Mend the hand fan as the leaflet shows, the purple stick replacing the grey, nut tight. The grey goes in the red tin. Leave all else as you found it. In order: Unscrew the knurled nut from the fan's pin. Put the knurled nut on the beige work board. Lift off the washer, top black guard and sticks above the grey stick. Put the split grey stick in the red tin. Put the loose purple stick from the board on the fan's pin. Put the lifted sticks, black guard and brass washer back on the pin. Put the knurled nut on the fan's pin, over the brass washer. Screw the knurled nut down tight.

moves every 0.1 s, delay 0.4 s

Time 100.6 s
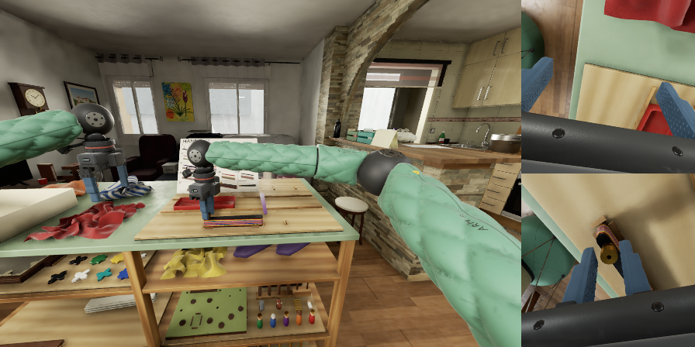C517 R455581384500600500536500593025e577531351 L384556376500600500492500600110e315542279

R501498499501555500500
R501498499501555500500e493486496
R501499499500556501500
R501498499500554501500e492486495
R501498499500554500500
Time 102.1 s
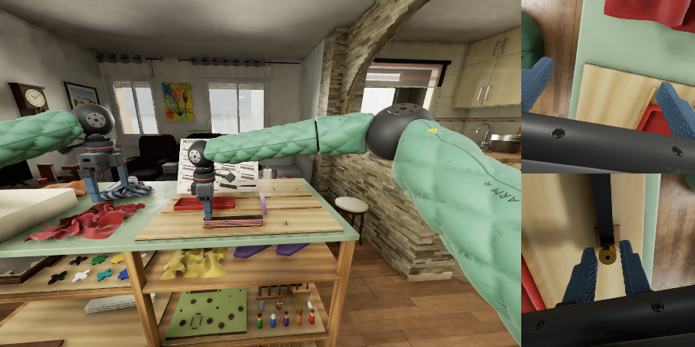C517 R455582384500600500522500402025e574507343 L384557376500600500492500600110e315542279

hold
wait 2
R501499498500477500500e496512506
R501499498500454500500
R501499499500447500500e499526511
R501499499500446500500
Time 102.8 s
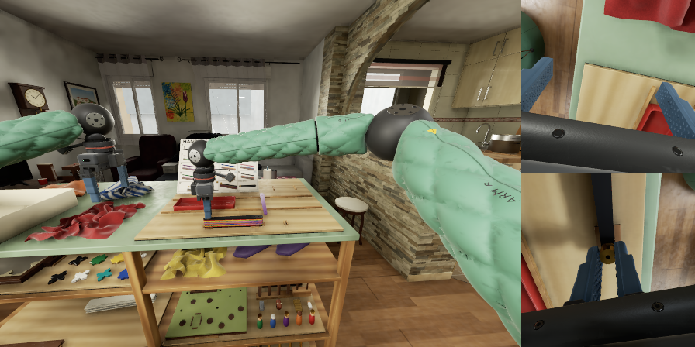C517 R455581384500600500522500403015e574507343 L384557376500600500492500600110e315542279

R501499499500445500500e498525510
R501499499500445500500
R501499499500445500500e497523509
R501499499500445500500
R501499499500445500500e495522508
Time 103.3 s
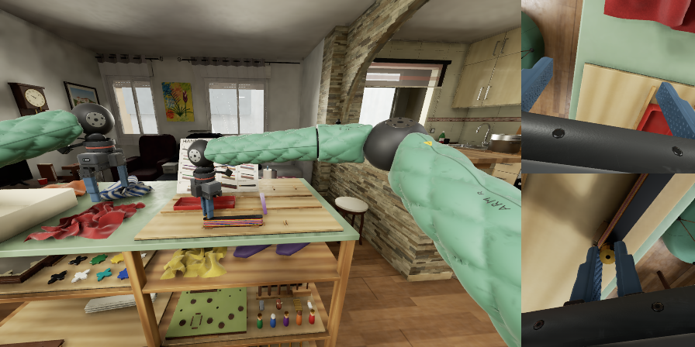C517 R455581384500600500583500445015e576515346 L384556376500600500492500600110e315542279

R501499499500445500500
R501499499500446500500e495518506
R501499498500445500500
R500499498501445500500e494516505
R500499499500445500500
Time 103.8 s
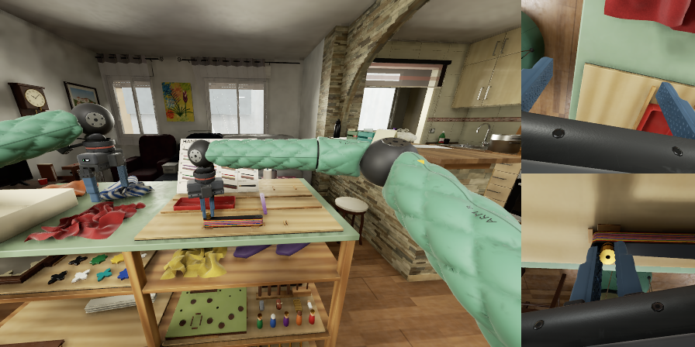C517 R455581384500600500590500544015e577525349 L384557376500600500492500600110e315542278

R501499499500444500500
R501499499500446500500e495515504
R501499498500445500500
R500499498500446500500e493514504
R501499499500444500500
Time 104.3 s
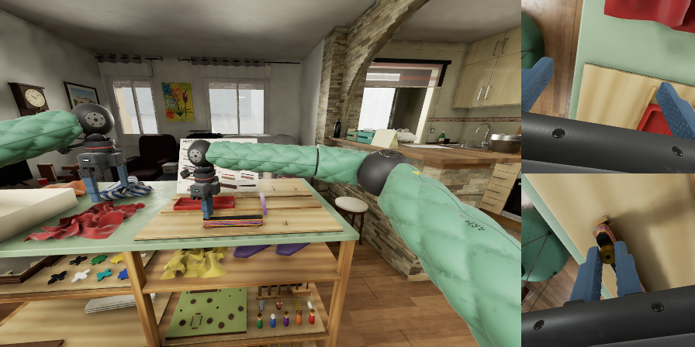C517 R455581384500600500507500600015e577533352 L384556376500600500492500600110e315542279

R501499499500445500500e495513503
R501499499500446500500
R501499498500446500500
R501499498500445500500e493512503
R501499499500445500500
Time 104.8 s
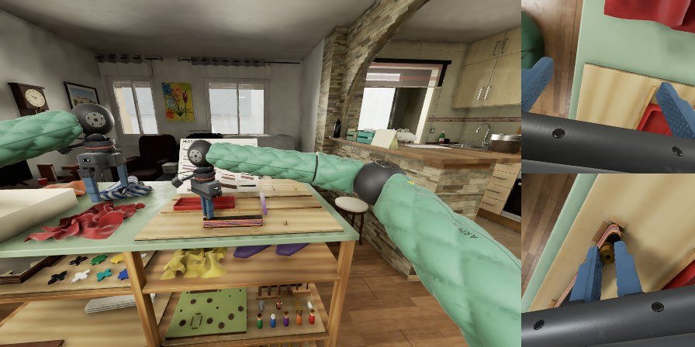C517 R455581384500600500417500556015e577540353 L384557376500600500492500600110e315542278

R501499499500446500500e495511502
R501499499500448500500
R501499499500463500500
R501499499500480500510
hold
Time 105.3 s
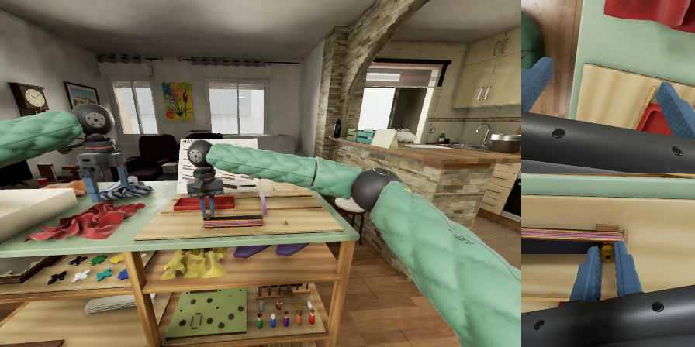C517 R455581384500600500409500458015e576545354 L384557376500600500492500600110e315542278

R501499499500498500500
hold
hold
hold
hold
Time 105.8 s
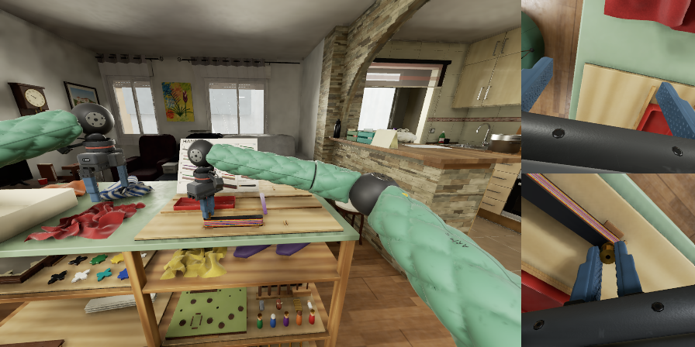C517 R455581384500600500447500415015e576547355 L384556376500600500492500600110e315542279

hold
R500498498
hold
hold
hold
R501498499500522500500e496497500
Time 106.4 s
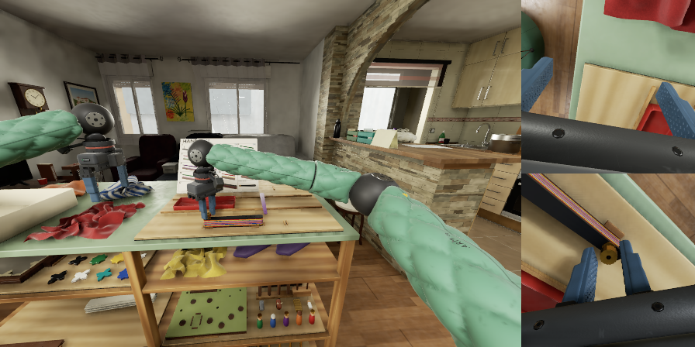C517 R455581384500600500447500415025e576547355 L384556376500600500492500600110e315542278

R501498499500543500500
R501498499501551500500e498495499
R501499499501551500500
R501498499500551500500e495496500
R501498499500551500500
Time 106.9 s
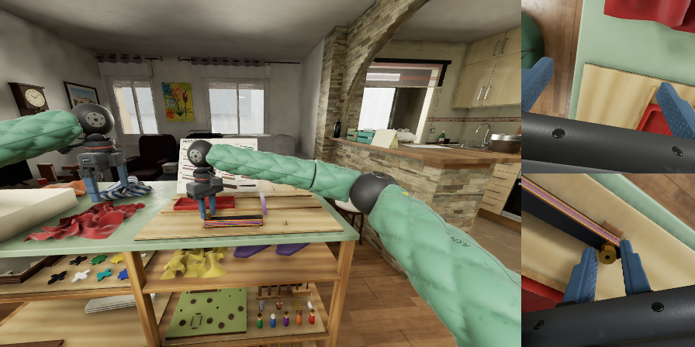C517 R455581384500600500429500429025e576546354 L384557376500600500492500600110e315542278

R501498499500552500500e497493499
R501499498500551501500
R501498499501550500500
R501498499500551500500e495493499
R501498499500551500500
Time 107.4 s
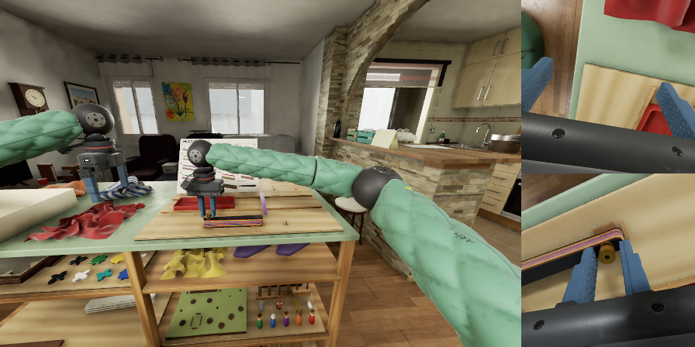C517 R455581384501600500402501518025e576542354 L384557376500600500492500600110e315542278

R501498499500550500500e495493499
R501498498500551500500
R501498498500551500500e495493499
R501499499500550500500
R501498499501551500500e494490498
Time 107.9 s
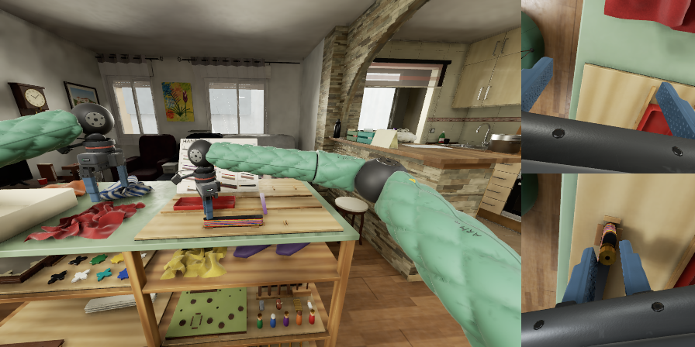C517 R455581384500600500458500591025e577537353 L384556376500600500492500600110e315542278

R501498499501551500500
R501498499500551501500e494490498
R500498499500551501500
R501498499500550500500e493490498
R501498498500551500500
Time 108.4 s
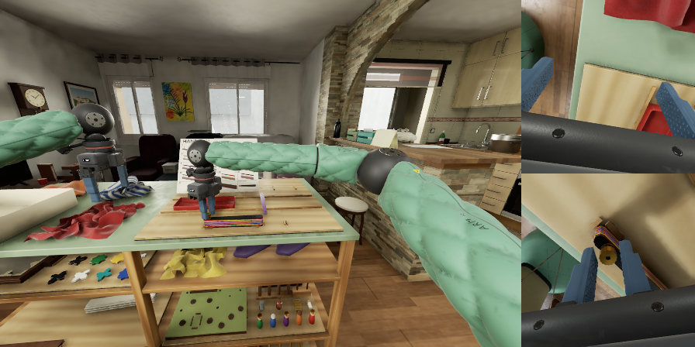C517 R455581384501600501551499586025e577530351 L384557376500600500492500600110e315542278

R501498499500551500500e493489497
R501499498500551501500
R501498499501549500500e492487496
R501498499500533500500
R500498499500518500500
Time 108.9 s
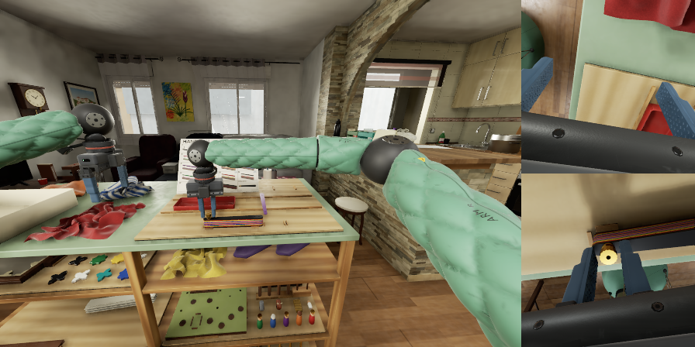C517 R455581384501600500600499498025e576521348 L384557376500600500492500600110e315542278

R501499499500508501500
hold
hold
R501498498500499500475
hold
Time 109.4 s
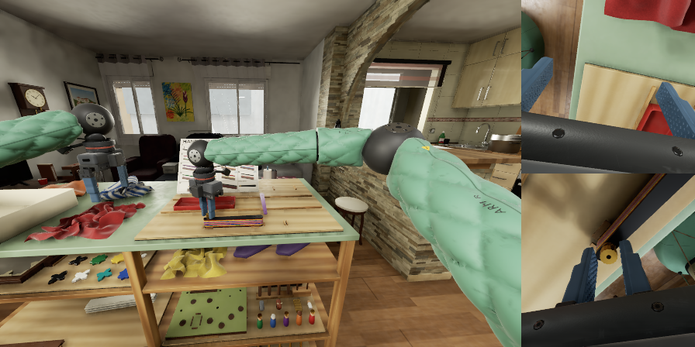C517 R455581384500600500585500447025e576516346 L384557376500600500492500600110e315542279

hold
hold
hold
hold
hold
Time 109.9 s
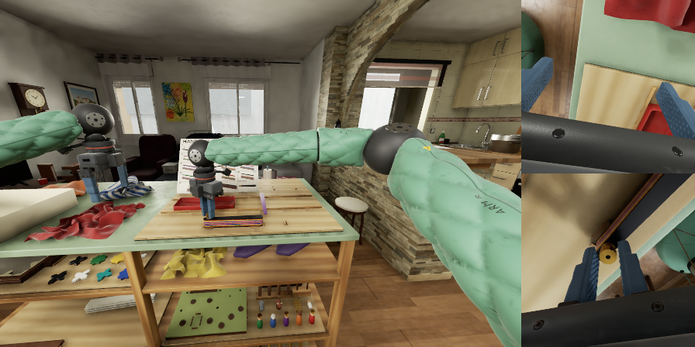C517 R455581384500600500585500447015e576516346 L384557376500600500492500600110e315542279

hold
R501499499500479500500e494509504
R501499499500457500500
R500499499500449500500
R501499499500451500500e495520508
R501499499500450500500
R501499499501450500500e496518506
R501499499500449500500
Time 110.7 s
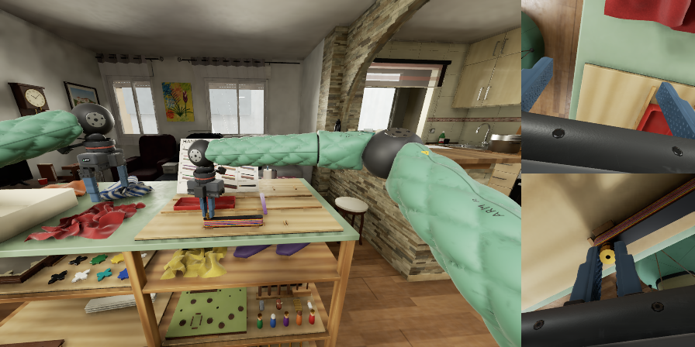C517 R455581384500600500600500495015e577521348 L384556376500600500492500600110e315542279

R500499499500450500500e494518506
R500499499500450500500
R500499498500449500500e494517505
R501499498500449500500
R501499498500449500500e495515504
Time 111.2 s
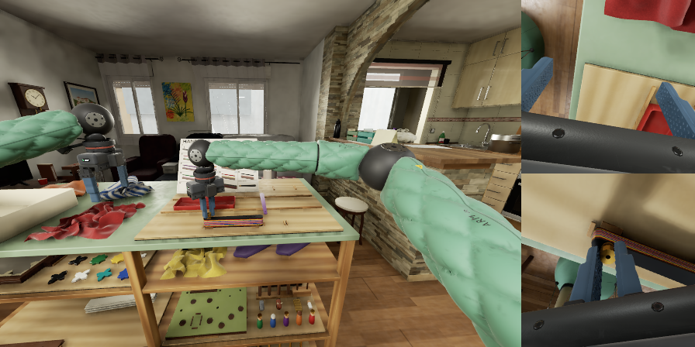C517 R455581384500600500569500572015e577527350 L384557376500600500492500600110e315542279

R501499499500450500500
R501499499500450500500e494514504
R501499499500450500500
R501499499500449500500e493515504
R500499499500449500500
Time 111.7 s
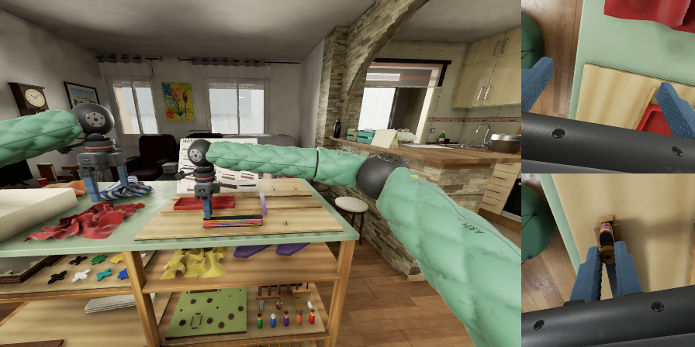C517 R455581384500600500470500596015e577536352 L384556376500600500492500600110e315542279

R500499498500449500500e493512503
R501499498500449500500
R501499499500450500500e496510502
R501499499500449500500
R501499499500450500500
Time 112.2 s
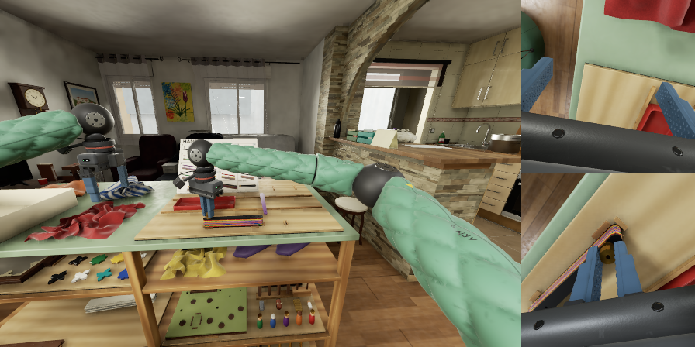C517 R455581384500600500408500540015e577541353 L384557376500600500492500600110e315542278

R501499499500449500500e495511502
R501499499500453500500
R501499498500466500500
R501499498500481500500
R501499499500493500500
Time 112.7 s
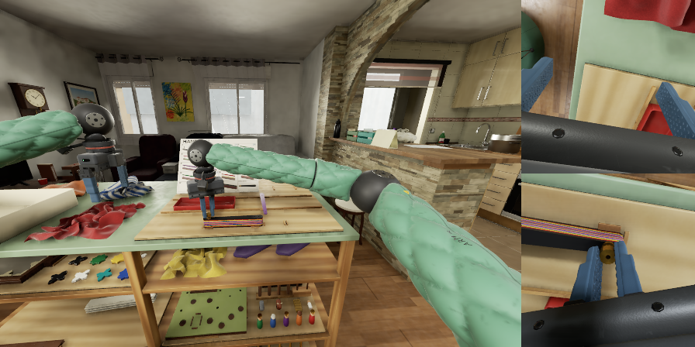C517 R455581384500600500415500447015e576545354 L384557376500600500492500600110e315542279

hold
hold
R501498499
R501496499
hold
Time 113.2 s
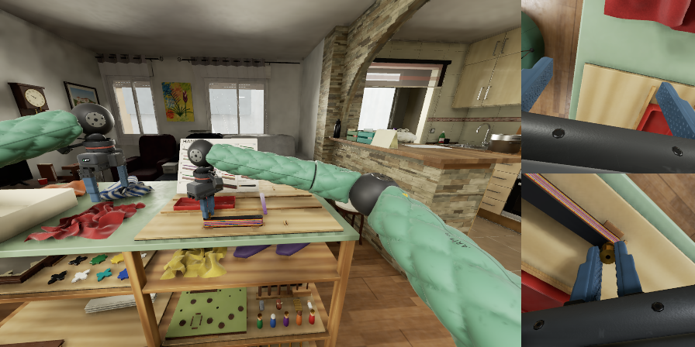C517 R455581384500600500445500416015e576547355 L384557376500600500492500600110e315542278

hold
hold
R500492499500501500500
R500487500500505500500e495493499
R500490505500519500500e494492499
R500496511500535500500e492496500
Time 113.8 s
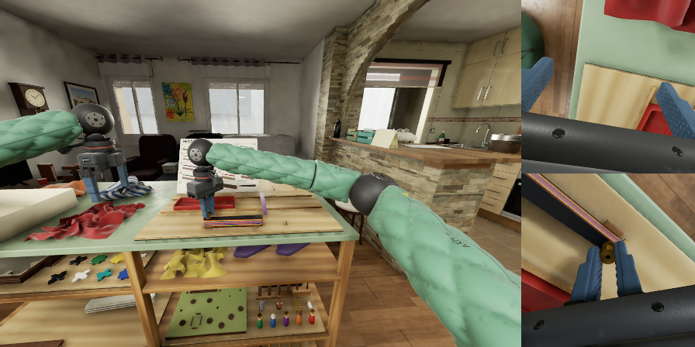C517 R455580384500600500445500416015e576547355 L384557376500600500492500600110e315542278

R500499514501543500500e490499501
R500502514501544500500e491500501
R500512512501538501500e492506502
R500522509500529501500e495511502
R501526504500517500500e494516503
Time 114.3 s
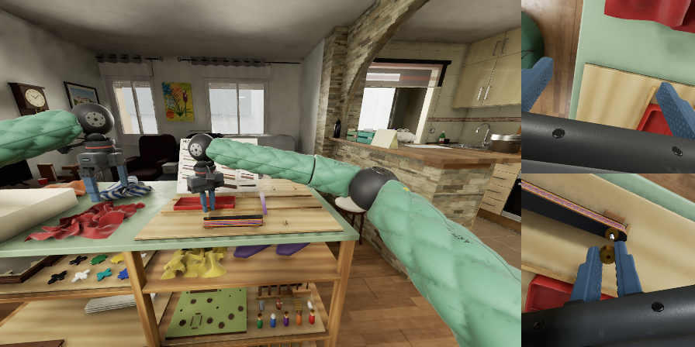C517 R454577388501600500414500450015e574543354 L384557376500600500492500600110e315542279

R501523501e494516503
R501516499
R501509498500500500513
hold
hold
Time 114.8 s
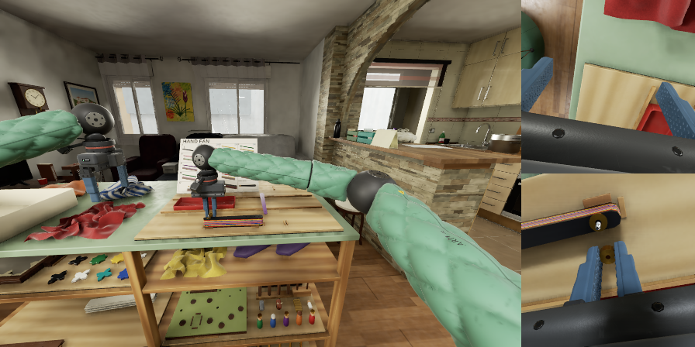C517 R454588393500600500400500492015e574546354 L384557376500600500492500600110e315542278

R500499499
hold
hold
hold
R501499499
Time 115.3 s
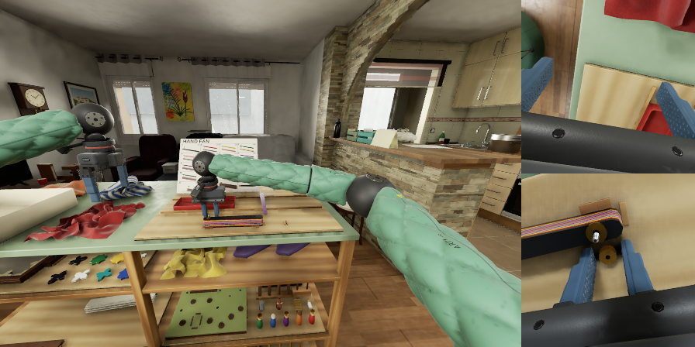C517 R454591393501600500400501492028e574548355 L384556376500600500492500600110e315542278

R501500499
R501501499
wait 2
R501487499500500500503
R503473499500500500504
R513462499e504483497
R526460499e513482496
R539466499e525489495
R547478499500501500500e533496494 L504498499
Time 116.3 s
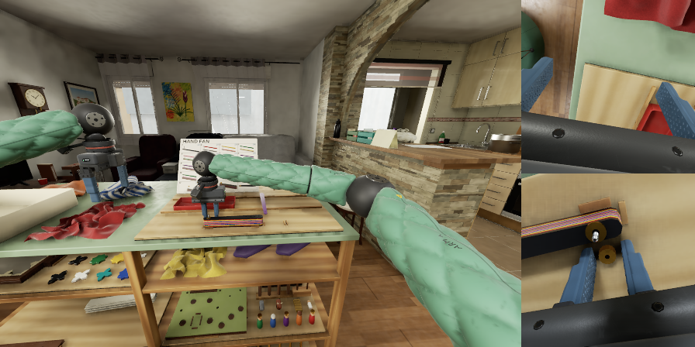C517 R454590393500600500400500492028e574548355 L384557376500600500492500600110e315542278

R552481500500505500500e538496492 L514501501
R552483499500511500500e539496490 L528503502
R552486498500522500500e538497489 L540504503
R550489496500533500500e537495487 L548505504
R547492495499540500500e533495487 L552506505
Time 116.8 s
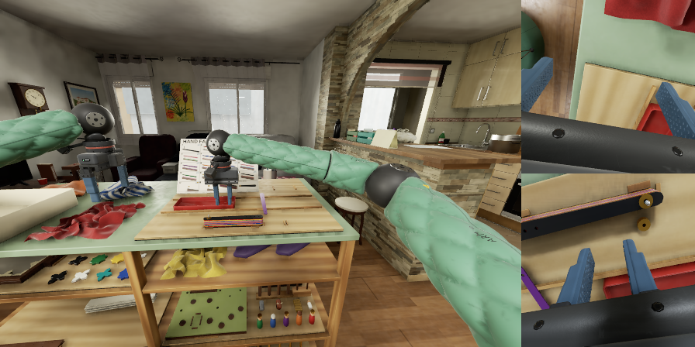C517 R469573393500600500400500493032e587540352 L384556376500600500492500600110e315542279

R545493494499545500500e532495486 L553506505
R542494494500545500500e531495485 L552505504
R541494494500546500500e530495484 L552506504
R540495494500546500500e528495484 L552506504
R539495495500544500500e526495484 L553507505
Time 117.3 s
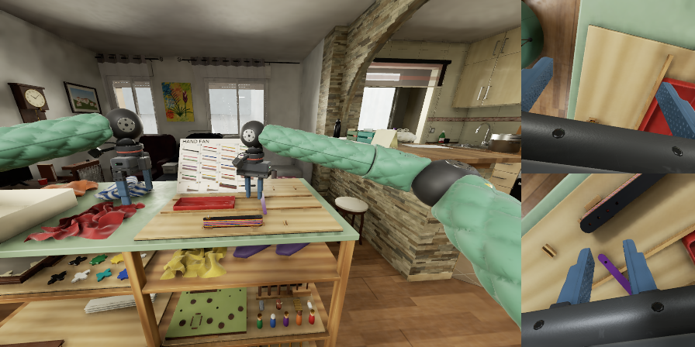C517 R497567392500600500409500541032e611536344 L406560378499600500492500600110e321532289

R530496496499533500500e519498488 L551509505
R521496497499522500500e512499492 L550513504
R510498497500511500500 L547517503
L543520502
R500499499 L532518502e524497525
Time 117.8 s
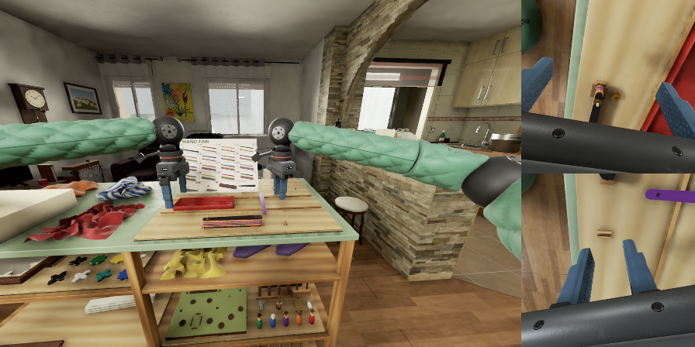C517 R518565390500600501472499596032e629532333 L434564382499600500492500600110e334519306

L521512501e517498517
L511505499e510500511
hold
hold
hold
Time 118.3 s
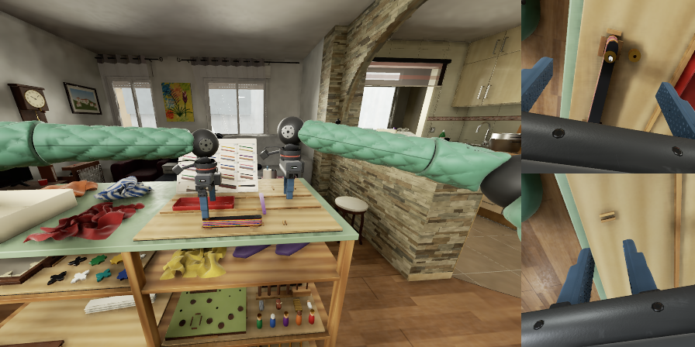C517 R523564389500600500492500600032e633530330 L457574384499600500492500600110e348513321

hold
hold
L506506499500500500460
L511514500500500500460
L510521500500500500460
L507523500e506508511
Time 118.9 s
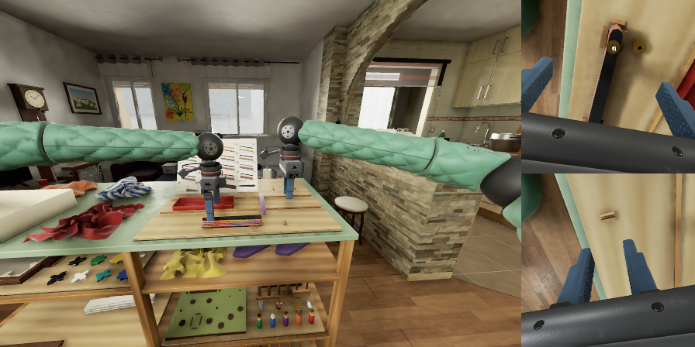C517 R523564389500600500492500600032e633530330 L460576384500600500492500600110e350513322

L503522499500500500460e504508509
L502519498500500500460e503508508
L501514498501500500477
L501509499
L501503499500500500500
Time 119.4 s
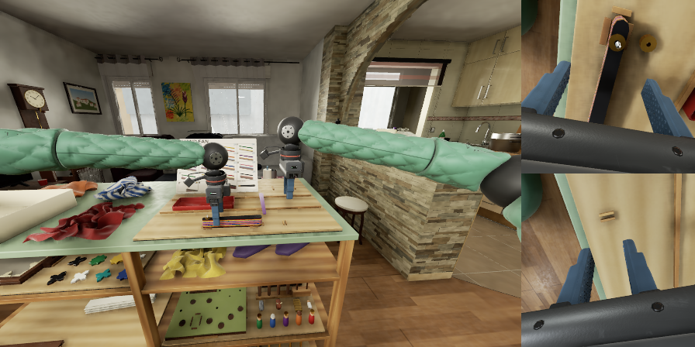C517 R523564389500600500492500600032e633530330 L463585385500600500492500600070e352515326

hold
hold
L501494499
L501489499500500500495
L501486499
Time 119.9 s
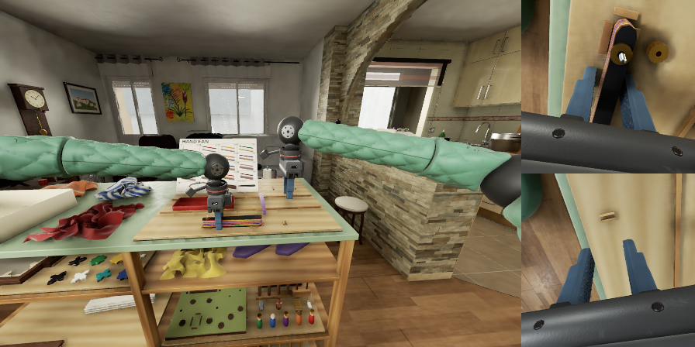C517 R523564389500600500492500600032e633530330 L463592385500600500492500600026e352518327

L500487498
R501498498 L500492498
L501496499
hold
hold
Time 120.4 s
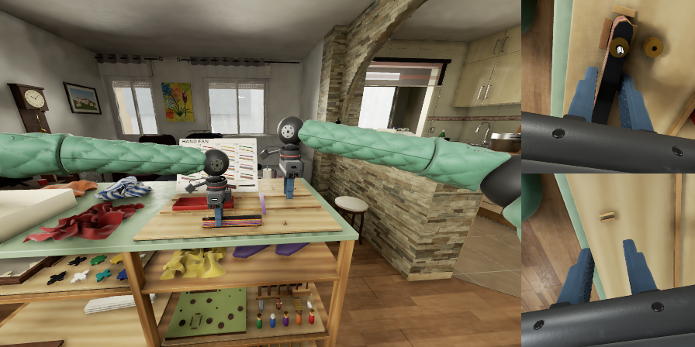C517 R523564389500600500492500600032e633530330 L463588384500600500492500600021e352517327

hold
hold
L501498498500500500497
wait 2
L500499499500500500497
hold
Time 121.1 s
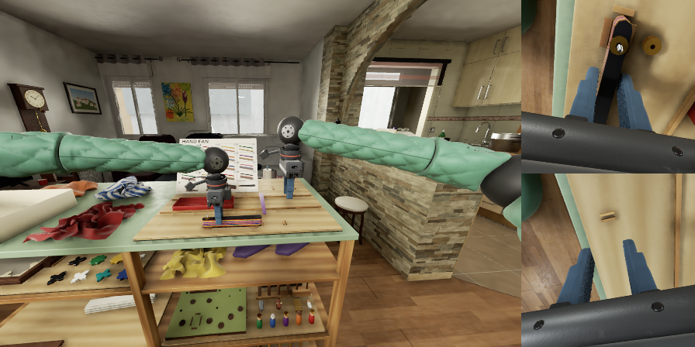C517 R523564389500600500492500600032e633530330 L463587384500600500492500600021e352516326

L501499499500500500497
hold
hold
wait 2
L501495499501500500497
L501492499e505497503
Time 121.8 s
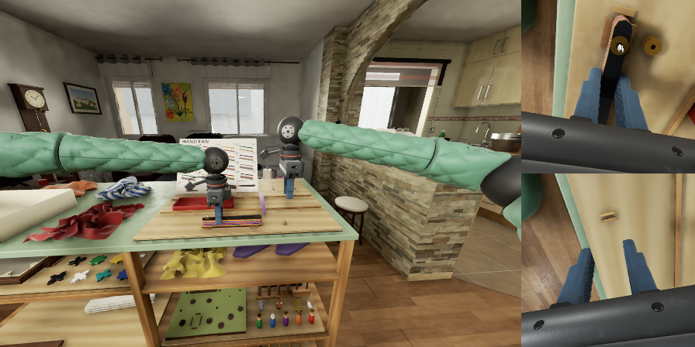C517 R523564389500600500492500600032e633530330 L463587384500600500492500600016e352517327

L501491499e505496503
L501492499
L500494499
hold
hold
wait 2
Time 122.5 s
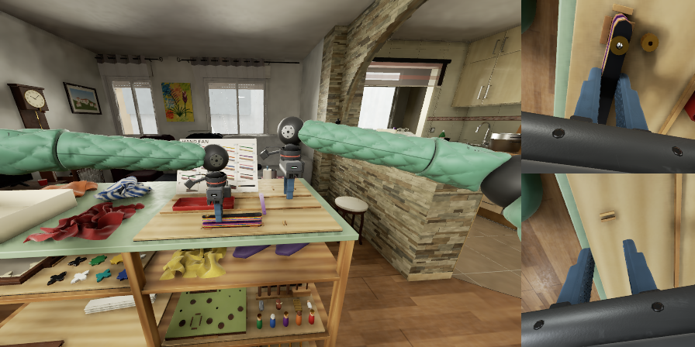C517 R523564389500600500492500600032e633531330 L464584384500600500492500600016e352515326

hold
L502499498
hold
L501498499
hold
L501498499
hold
L501501499
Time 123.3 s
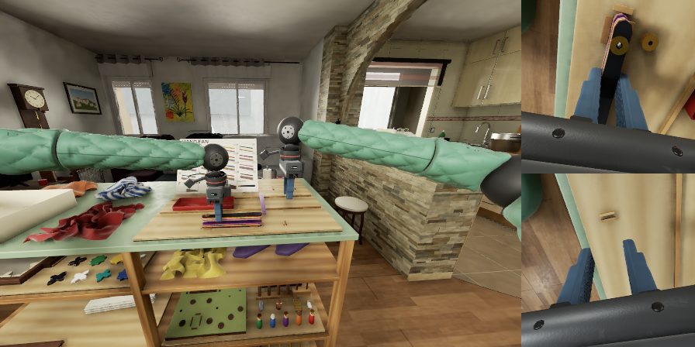C517 R523564389500600500492500600032e633531330 L464584384500600500492500600016e352515326

L501504499
L501505499
L501504499500500500505
hold
hold
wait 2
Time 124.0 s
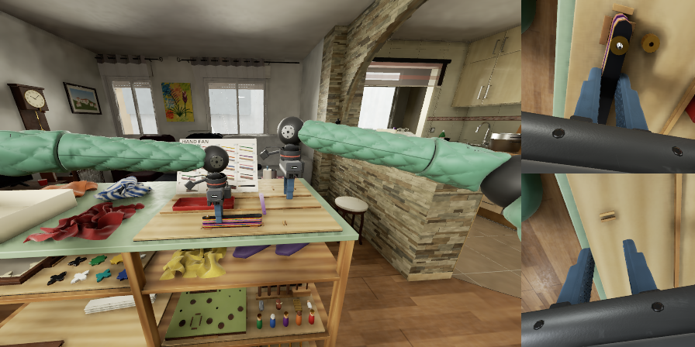C517 R523564389500600500492500600032e633531330 L464586385500600500492500600016e352516326

hold
L500499499
hold
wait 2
L501499498500500500497
hold
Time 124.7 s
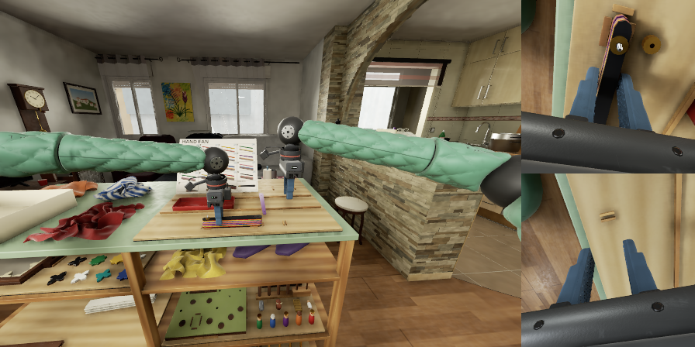C517 R523564389500600500492500600032e633531330 L463587385500600500492500600021e352516326

hold
L501498499500500500497
hold
L501498499500500501497
hold
L501498499500500500500
hold
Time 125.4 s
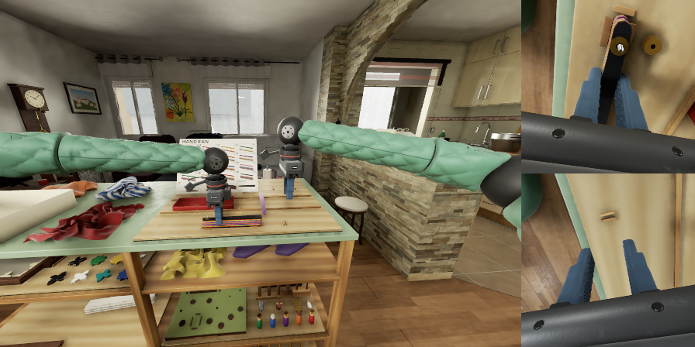C517 R523564389500600500492500600032e633531330 L464587384501600500492500600016e352516326

hold
L501495499500500500497
L501493499
L501492499
L500492498
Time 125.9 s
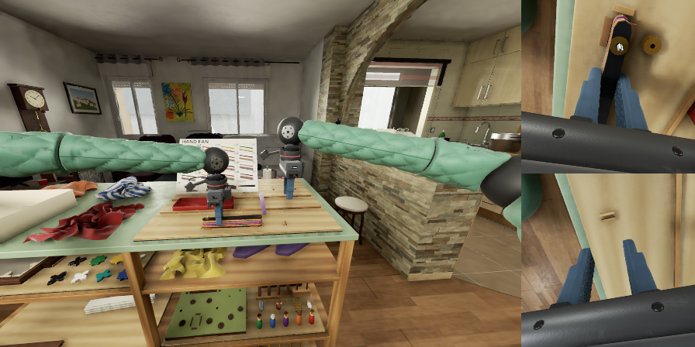C517 R523564389500600500492500600032e633531330 L464587384500600500492500600016e352516326

L500494498
L501496499
hold
hold
L501501499
